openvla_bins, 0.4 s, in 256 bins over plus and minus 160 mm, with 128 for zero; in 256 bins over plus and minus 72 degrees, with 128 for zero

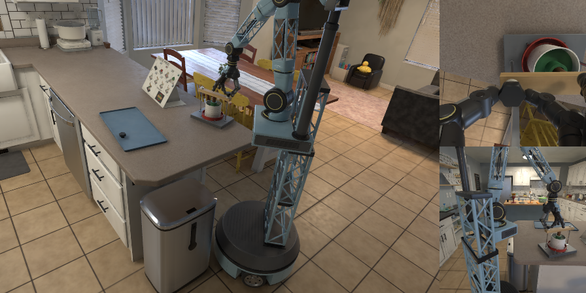R 58 -351 1887, -10 84 53, -80 -39 46, 31, tips 0 -30 175, 30 99 175, 0 24 177, -30 99 175. Base. Camera 923, 10 -85 -52

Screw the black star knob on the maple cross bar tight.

128 128 128 121 182 162 28 128 128 128 128 124 129 128 128 128 128 126 128 128 128 128
